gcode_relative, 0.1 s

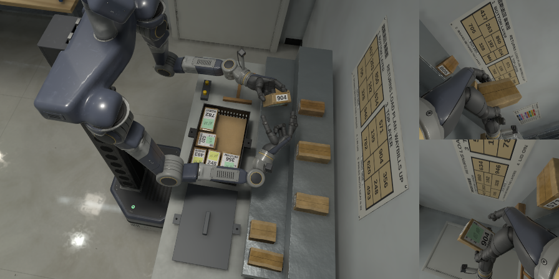R 584 15 320, -28 84 47, 94 35 -7, 96, tips 15 -9 124, 23 100 126, 6 103 126, -10 40 66, -21 39 60. L 559 87 332, 35 -91 21, -94 -35 6, 64, tips 15 -7 124, 24 -86 126, 6 -86 125, -10 -43 56, -22 -42 51. Base. Camera 448 -649 1312, -8 47 -88, 98 18 0

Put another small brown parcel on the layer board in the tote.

T1 G91 G1 X-1.6 Y5.2 Z2.3 A0.4 B0.3 C0.0 S95.5
T2 G91 G1 X0.0 Y0.0 Z0.0 A0.0 B0.0 C0.0 S49.6
